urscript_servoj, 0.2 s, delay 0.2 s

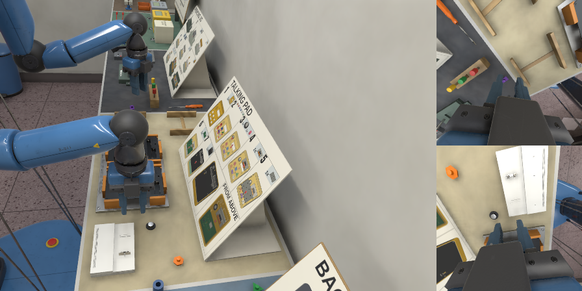R joints 6 -3 109 0 -106 85, 414 -252 63, 0 1 -100, -100 1 0, 32. L joints 8 3 110 0 -112 -53, 448 264 106, 3 0 -100, -72 -70 -3, 28. Torso joints 731. Base. Camera 420 -825 667, 25 77 -58, 97 -22 12
servoj([0.1117, -0.0456, 1.9060, 0.0059, -1.8572, 1.4753]) # right
rq_move(169) # right
servoj([0.1319, 0.0590, 1.9243, 0.0000, -1.9499, -0.9314]) # left
rq_move(179) # left
set_torso([0.731])
set_base([0.000, 0.000, 0.0000])

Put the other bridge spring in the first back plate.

servoj([0.3510, -0.0518, 1.8983, -0.0020, -1.8429, 1.2334]) # right
set_base([0.000, 0.000, -0.0002])
